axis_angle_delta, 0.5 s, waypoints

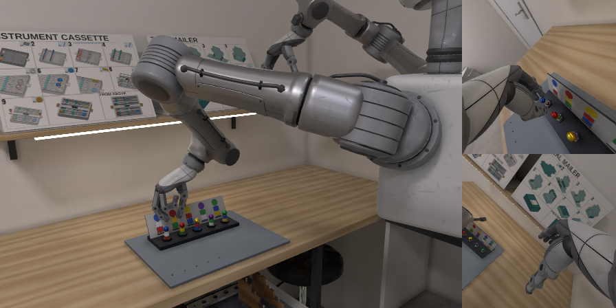R 545 -140 452, 0 0 -100, 100 0 0, 104, tips 9 -10 133, 25 112 135, 7 113 135, -11 113 131. L 656 217 92, 0 -1 -100, -45 -89 0, 20, tips 16 -33 134, 25 -68 136, 7 -69 135, -11 -43 71. Base. Camera -158 824 497, 67 -70 -23, -73 -69 -2

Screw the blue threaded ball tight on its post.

right rotation: 0.99 0.14 0.07 0.1; thumb: 0.0 0.0 0.0
left position: 0.5 1.9 -0.6; rotation: 0.01 0.00 1.00 41.8; thumb: 0.0 0.0 0.0; index: 0.0 0.0 -0.1; middle: 0.0 0.0 0.0; ring: 0.0 0.0 0.0
base: 0.0 0.0 0.0
